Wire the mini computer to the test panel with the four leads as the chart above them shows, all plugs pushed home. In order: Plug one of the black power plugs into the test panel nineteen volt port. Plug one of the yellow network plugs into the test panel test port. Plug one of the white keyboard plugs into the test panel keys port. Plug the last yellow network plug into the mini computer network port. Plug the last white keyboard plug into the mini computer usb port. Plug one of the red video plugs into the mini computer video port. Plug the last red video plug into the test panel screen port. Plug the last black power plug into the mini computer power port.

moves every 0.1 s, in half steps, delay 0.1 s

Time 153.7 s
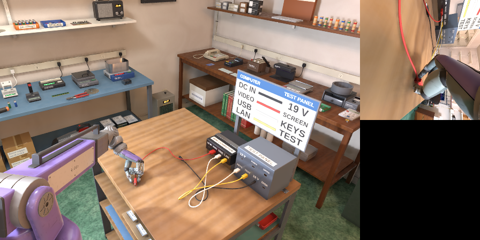C530 R457703466505574433600500508001t515534622i516564622m507536587r491532578l482532570e423655470

Rt501504500i500501500
Rt500505500i500497500
hold
Rt501505500i500499500
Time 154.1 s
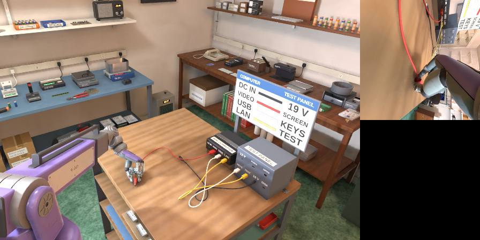C530 R457703466505574433600500508000t514538622i516564622m507536587r491532578l482532570e423655470

Rt501505500i500498500
Rt501506499i501495499
hold
Rt501506497i500497499m500499499
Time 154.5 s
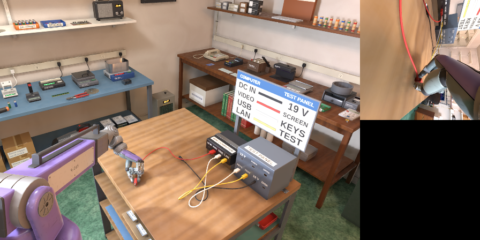C530 R457703466505574433600500508000t514539623i516562622m507537587r491532578l482532570e423655471

Rt502514494i501491498m500498496r500499496l501500498
Rt503519491i502486496l502499496
Rt502512495i501491498m500498496r500499496
Rt502509497i501493499m500498496r500499496l502500496
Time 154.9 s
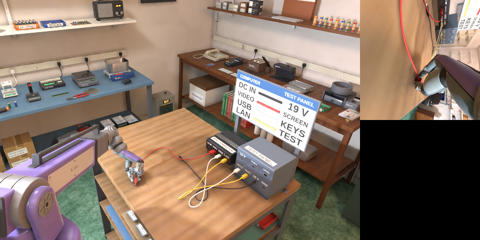C530 R457703466505574433600500508000t515540622i516561622m506537586r491531576l483531567e423655470

Rm500498496r500499496l501499496
Rm500498496r500499496l501499496
Rm500498496r500499496l501499496
Rm500498496r500499496
